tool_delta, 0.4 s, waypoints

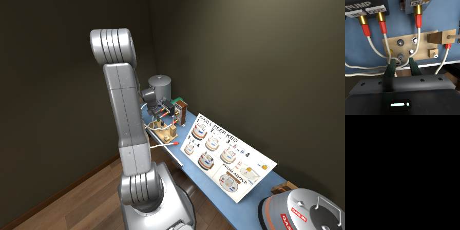R -117 637 587, 9 99 8, 61 1 -79, 36. Base. Camera 1528, 0 72 70, 100 0 0

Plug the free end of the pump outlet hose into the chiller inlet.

R463607490499492515500 B500500500
